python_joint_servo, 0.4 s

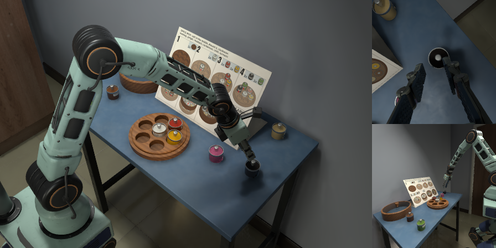R joints 8 24 -17 110 16 23 -11, 555 -222 118, 39 -17 -91, -41 -91 0, 36. Torso joints 290. Base. Camera -178 -636 1053, 52 48 -71, 68 -74 0
arm.servo_j([0.147, 0.411, -0.299, 1.919, 0.274, 0.402, -0.200])
arm.gripper.move(0.036)
torso.move(0.290)
base.move(0.000, 0.000, 0.000)

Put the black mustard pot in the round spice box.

arm.servo_j([0.199, 0.449, -0.271, 1.894, 0.292, 0.384, -0.237])
